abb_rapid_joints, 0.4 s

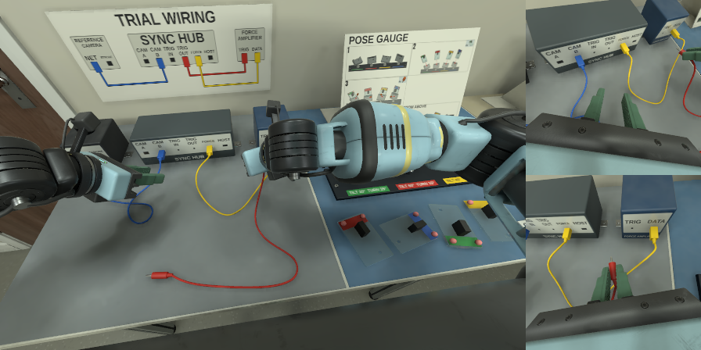R joints 108 30 -88 118 -136 82 75, 533 -54 93, 62 15 -77, 25 -97 2, 12. L joints 94 63 -70 129 -120 59 34, 506 191 113, 55 -39 -73, -58 -81 0, 32. Torso joints 410. Base. Head -8 50. Camera 187 -10 461, 63 -9 -77, -14 -99 0
T_ROB_R: MoveAbsJ [107.8,29.5,-87.9,118.0,-136.3,81.8,75.3], vmax, fine, tool0;
T_ROB_R: g_MoveTo 11.6;
T_ROB_L: MoveAbsJ [94.0,62.9,-69.7,129.1,-119.9,59.2,33.6], vmax, fine, tool0;
T_ROB_L: g_MoveTo 31.8;
Set_torso [410.4];
Set_base [0.0,0.0,0.0];
Set_head [-7.8,50.4];

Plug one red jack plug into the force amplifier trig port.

T_ROB_R: MoveAbsJ [103.9,28.4,-89.7,109.9,-146.7,82.7,84.1], vmax, fine, tool0;
T_ROB_R: g_MoveTo 0.0;
T_ROB_L: MoveAbsJ [94.2,62.9,-69.6,129.2,-119.7,59.4,33.6], vmax, fine, tool0;
Set_torso [409.4];
